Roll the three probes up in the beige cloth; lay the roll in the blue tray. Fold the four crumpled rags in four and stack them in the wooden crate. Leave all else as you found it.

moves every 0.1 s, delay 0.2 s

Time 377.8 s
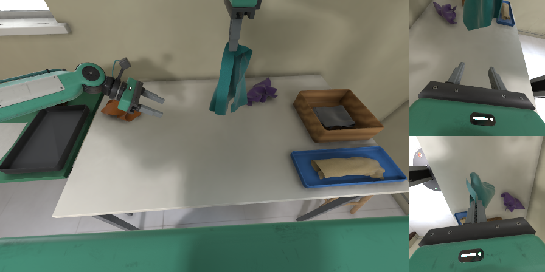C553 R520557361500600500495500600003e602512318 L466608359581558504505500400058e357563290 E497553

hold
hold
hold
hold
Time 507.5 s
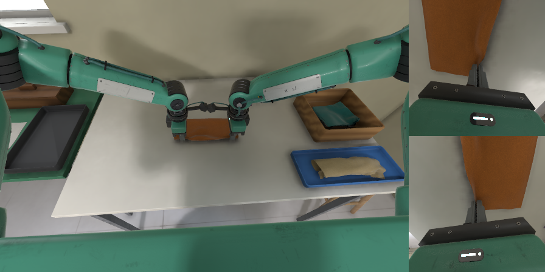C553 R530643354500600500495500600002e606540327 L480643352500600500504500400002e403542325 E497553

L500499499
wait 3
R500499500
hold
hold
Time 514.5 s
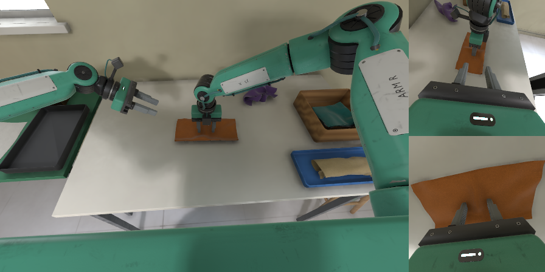C553 R505645365500600501600500500048e578541336 L462608359581558504505500400041e355563287 E497553

R502504499500500500494
hold
R502504499500500500493
hold
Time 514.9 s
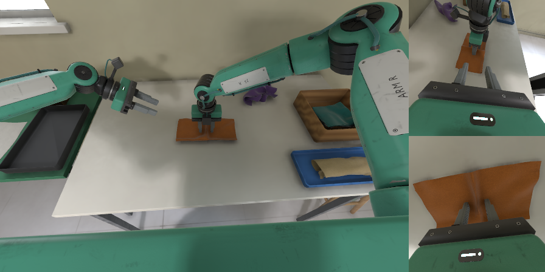C553 R505645366500600500600500500037e578541336 L462608359581558504505500400041e355563287 E497553

R501504499500500500494
hold
R502504498500499500494
hold
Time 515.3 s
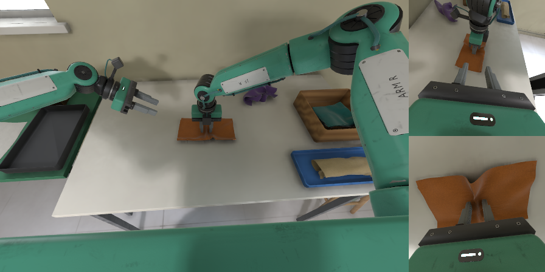C553 R505645366500600500600500500025e578541336 L462608359581558504505500400041e355563287 E497553

R502504499499500500493
hold
R501504498500500500494
hold
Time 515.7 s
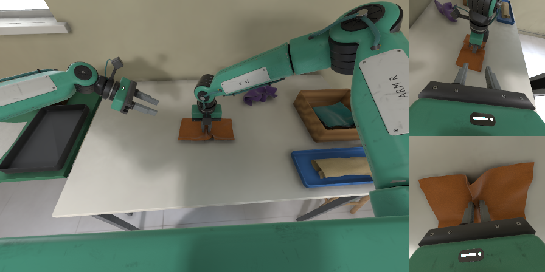C553 R505645366500600500600500500014e578541336 L462608359581558504505500400041e355563287 E497553

hold
hold
R501503499
hold
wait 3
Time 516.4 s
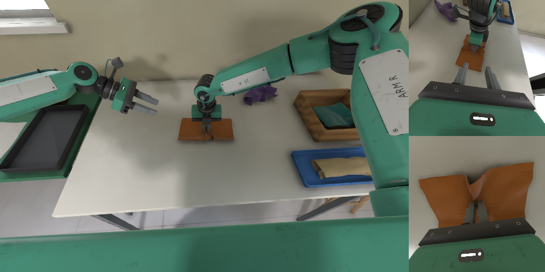C553 R505645366500600500600500500008e578541336 L462608359581558504505500400041e355563287 E497553

R502495498
R502487498e501491498
R501480499500500500495
R500478499
R501478499
R501480499
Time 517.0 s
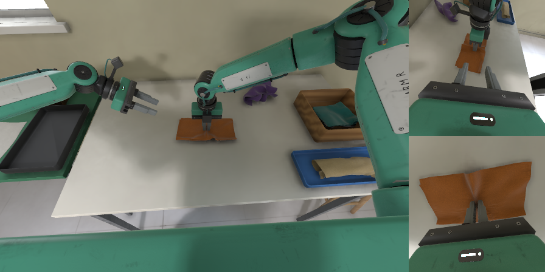C553 R505639365501600500600499500002e579536334 L462608358581558504505500400041e355562287 E497553

R501487500
hold
R501500499
hold
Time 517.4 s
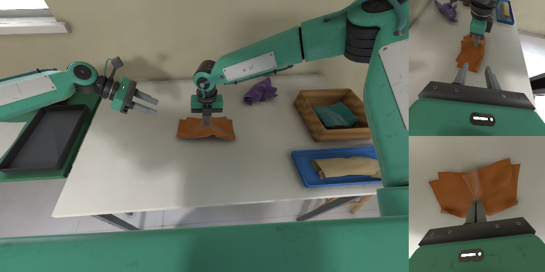C553 R505633365500600500600500500002e580533334 L462607358581558504505500400041e355562287 E497553

hold
hold
R501499490
R502498481
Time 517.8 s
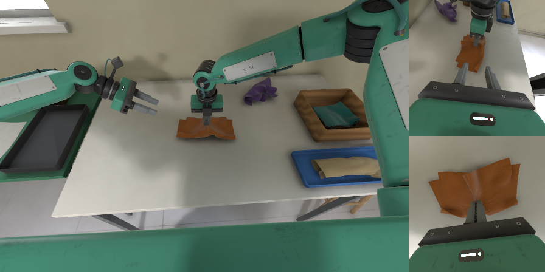C553 R505633365500600500600500500002e580533334 L462608358581558504505500400041e355562287 E497553

R502499476
R503501476
R503504476
R502507476
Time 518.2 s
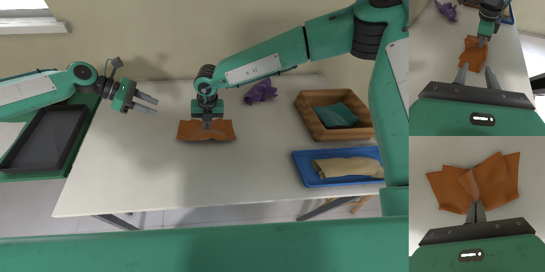C553 R505633357500600500600500501002e581531333 L462608358581558504505500400041e355562287 E497553

R502510476
R502511477e497501501
R501507485e497500501
Re499501501
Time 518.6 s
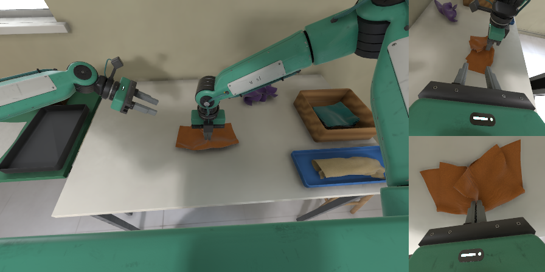C553 R506638347500600500600500500002e581530333 L462608358581558504505500400041e355562287 E497553

hold
hold
R501499499
R501497499
R501489501
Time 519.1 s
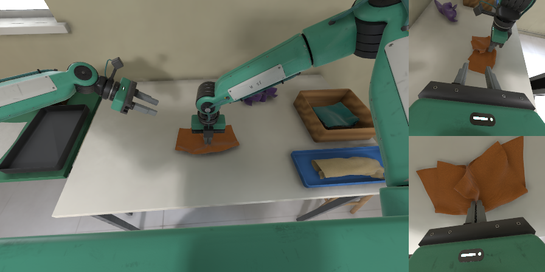C553 R506638346500600500600500500002e581531333 L462608358581558504505500400041e355562287 E497553

R501480504
R501475505
R501476505500500500516
R501485503
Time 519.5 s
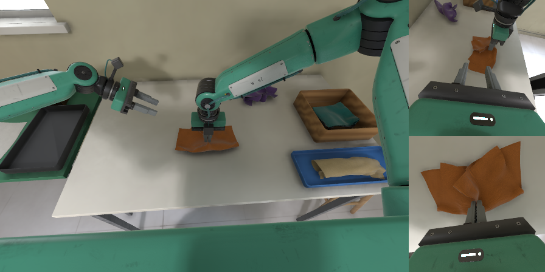C553 R506632347500600500600500500002e583527331 L462608358581558504505500400041e355563287 E497553

hold
hold
R500499499500500500517
hold
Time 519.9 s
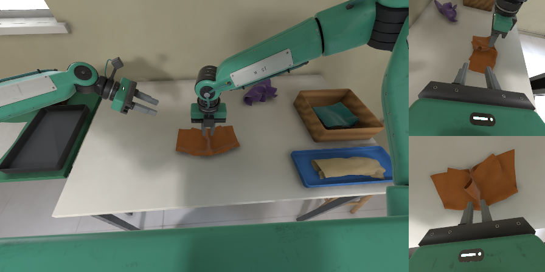C553 R506628348500600500600500500018e584526331 L462608358581558504505500400041e355562287 E497553

R501499499
hold
R502497500500500501505
R507486502
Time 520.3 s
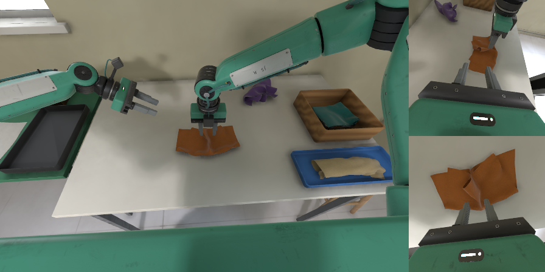C553 R506628348500600500600500500040e583526331 L462608358581558504505500400041e355563287 E497553

R511476504
R509480502
hold
hold
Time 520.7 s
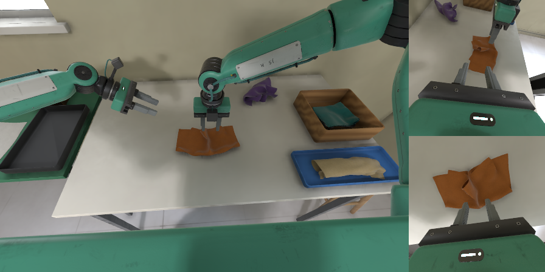C553 R508621349499600500600501501040e588523329 L462608358581558504505500400041e355563287 E497553

hold
hold
R505502502501493500500e500502500 L505505499499499505500
R509505504501487500500 L508510499498498509500e508488513
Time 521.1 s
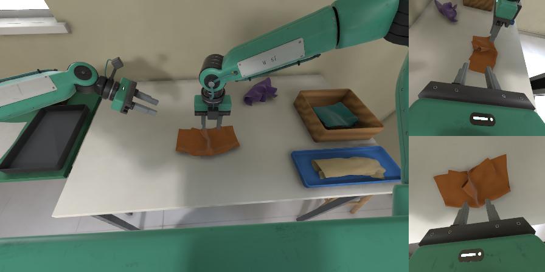C553 R508621350500600500600500501040e588522328 L462608358581559504505500400041e355562287 E497553

R510507505500484500500 L510513500498497511500
R510507505500484500500 L510513500498496512500
R509507505500483500500 L509513499498496512500
R510506505500483500500 L508512499498497512500
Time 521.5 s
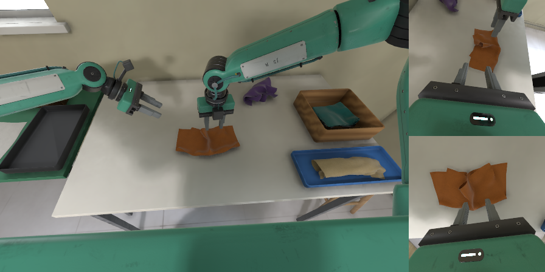C553 R512624352500600500598500522040e590525329 L465613359572570505509498400041e358557292 E497553

R510507505500484500500 L508512499497497512500
R510507505500484500500 L509513499497496512500
R509507505501484500500 L509513498498496512500e519483519
R509506505501484501500 L508512498498497511500e519483518
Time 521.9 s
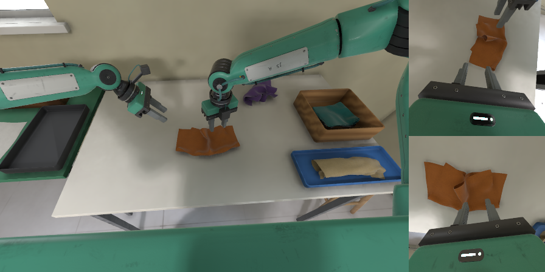C553 R516627354500600500589500545040e594529329 L468619359558581506515496401041e364551299 E497553

R509506505500484501500 L508512499498497511500
R510506505500484500500 L508512499497497512500
R510507505500484500500 L508512499497497512500
R509507505500484500500 L508512499498496512500
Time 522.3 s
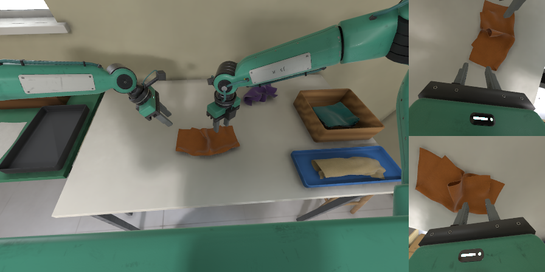C553 R520630357500600500574500567040e597532329 L471625358542591505521496402041e373544307 E497553

R509507504500484500500 L507512498498496512500
R509506504501484500500 L507511498498497511500
R509507505501484500500e504506500 L508511498498497511500
R509507505500484500500e503506500 L508511499498497512500
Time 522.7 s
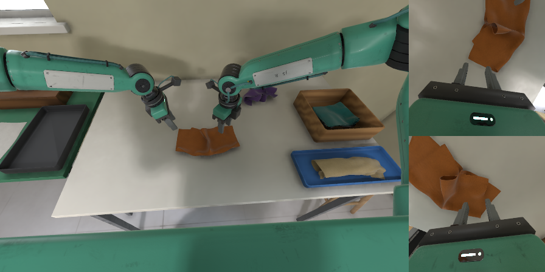C553 R523633359500600500559500581040e600535328 L474630358528596504526497403041e383540314 E497553

R509506505500484500500 L508511499498496512500e532494517
R509506505500484500500 L507511499497496512500e533495516
R509506505500484500500 L507511498497497511500e533497515
R509506504500485500500 L507510498498497510500
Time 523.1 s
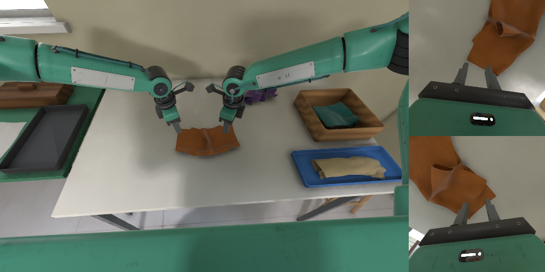C553 R527637362500600500535500594040e602537328 L477636358508600501532499405041e396537321 E497553

R506503502500491500500 L504506498499498507500
R502501500
hold
hold
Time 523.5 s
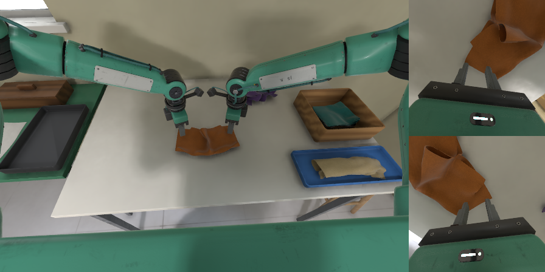C553 R529638363500600500524500597040e603539328 L479638357500600500534500406041e404536324 E497553

R499499499
hold
R499499499
L499500499
R499499499
hold
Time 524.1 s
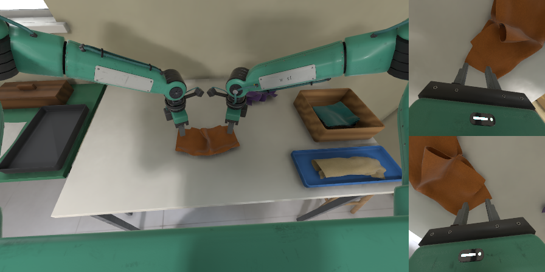C553 R529638363500600500524500597040e603539328 L479638358500600500534500406041e404536324 E497553

hold
hold
R500509498502500500500 L504509496501500500500
R500519497503500500500 L507519493
R501518497 L505520494
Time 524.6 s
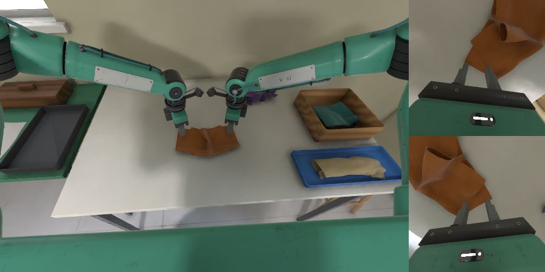C553 R529638363500600500525500597040e603540328 L479638358500600500534500406041e404537324 E497553

R501511499501500500500 L501513497
R500506499 L500509498
R500506498501500500495 L500507499501500500494
R500506498 L500507498
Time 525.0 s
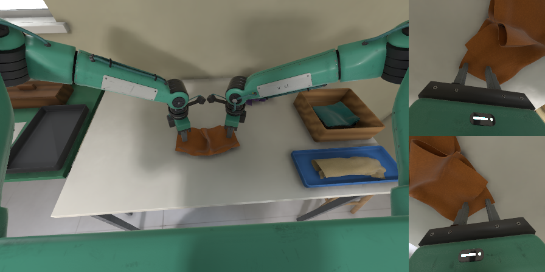C553 R529645362500600502524498597040e602542329 L480646356500600501534501406041e406541326 E497553

R500506498500500500495 L500507498500500501492
R500506497 L500507497
R500506497500500499495 L500507498501500500496
R499506496 L500507497501500500500
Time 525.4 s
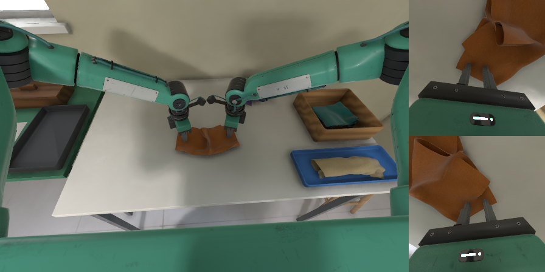C553 R529645362500600502524498597030e602543330 L481646356500600500534500406027e407542327 E497553

R500506496501500500495 L500507497501500500494
R500506496 L500507496
R500506497 L500507497
R500506496 L500507497e505501502
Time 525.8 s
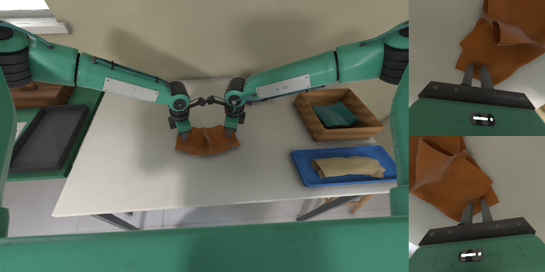C553 R529645361500600503524497597019e602543330 L481646355500600501534501406017e406541327 E497553

hold
hold
L500507497500500500503
R500505498 L500506497
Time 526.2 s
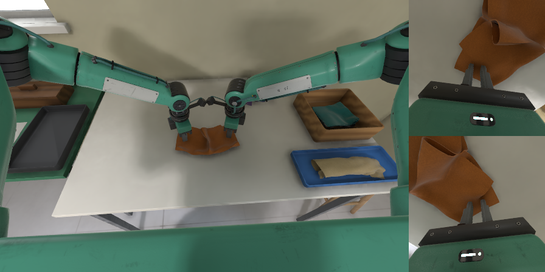C553 R529645361500600503524497597019e602543330 L481646355500600501534501406017e407540327 E497553

R501498498 L500497497
R501492498500499500507 L499489498500501501507
R502491500501493500500 L498488500501508500500
R503494502501487500507 L496492501501515500507
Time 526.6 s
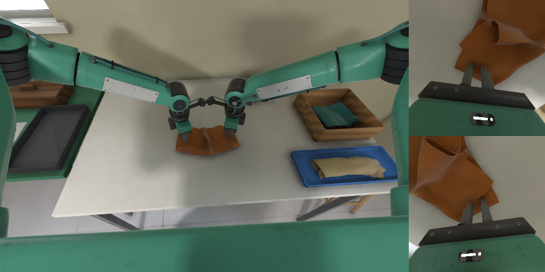C553 R529644360500600502524498597026e603542328 L481644353500600501533501406026e407539325 E497553

R504498503500483500500e500500500 L494498502501518500500
R504500504500483500507 L494500503501519500507e496502499
R504499504500483500500 L494500503500519500500e496502499
R504500503500484500500 L494500502500518500500e496502499
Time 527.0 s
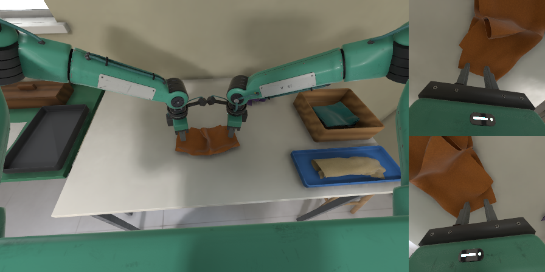C553 R530643361500600503505497600040e604541328 L480643355500600502513502401040e404539325 E497553

R503503502500490500500 L496504501501511500500e499507501
R501507500500496500500 L498509500e501508502
R500509500 L500512499
R500508499501500500495 L500511499500500500494
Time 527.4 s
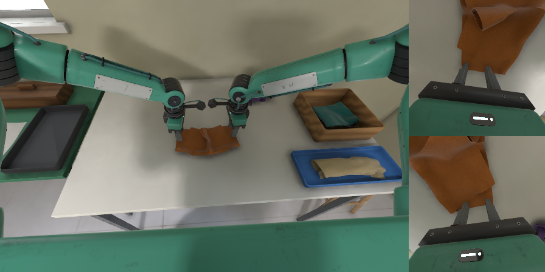C553 R532644363499600502486498599040e605542328 L478644356500600502492502400040e403541324 E497553

R500506498 L500507498
R501506497500500500493 L500507498500500500494
R501506497 L500507497
R501506497500501500495 L499507497500500500495
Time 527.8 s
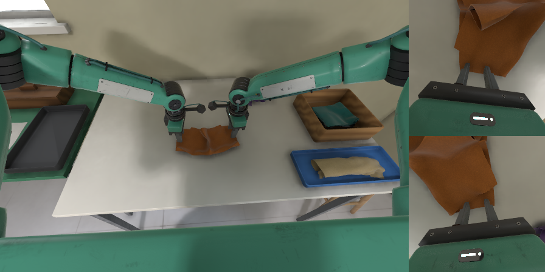C553 R532645363499600502486497599030e605543329 L478646356500600502492502400029e403542326 E497553

R501506496 L499507496
R501506496501500499493 L499507496501499500494
R501506495 L499507495
R501506496 L499507496
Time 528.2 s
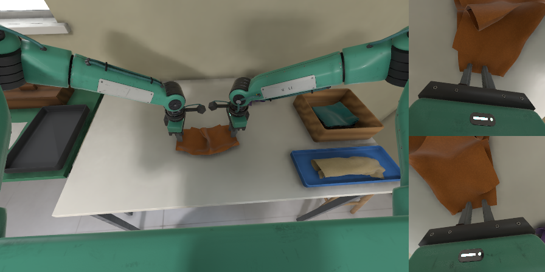C553 R532645362499600502486498599017e605543329 L478646355500600502492502400018e403542325 E497553

hold
hold
hold
R501498498500500500503 L499497497500500500503
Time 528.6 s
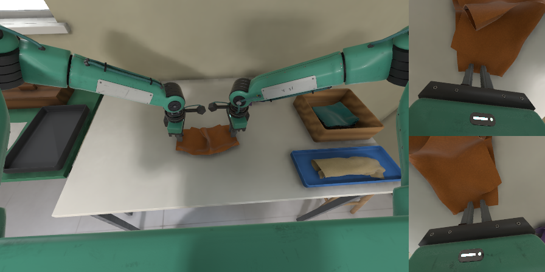C553 R532645361499600503486497599017e605543328 L478646354500600502492502400017e403542325 E497553

R501492498500500500520 L499489497500500500520
R501491501500498500500 L499487499500500500500
R502493503499495499518 L498492500499501500518
R503498505498494499500 L497498501
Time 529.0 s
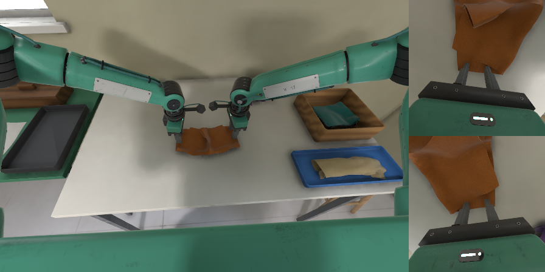C553 R532643361499600502485498599037e606542327 L477643353500600502492502400037e402540323 E497553

R502501505498494500500 L497501503499501500500
R501504503499496500500 L498505501
R501506501 L500508499e506503503
R500508499 L500510499e505505503
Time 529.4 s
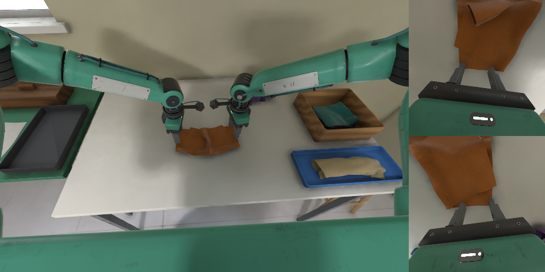C553 R533643363500600500477500597055e606543327 L476644354500600500491500400055e401541324 E497553

R500508499 L500509500
L499506499
L499505499
R500504499500500500493 L499505500500500500492
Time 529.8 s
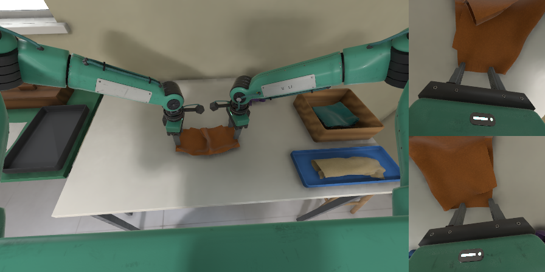C553 R533645364500600500477500597055e605544328 L476646355500600500491500400055e402542325 E497553

hold
hold
hold
R500504499500500500494 L499505499500500500495
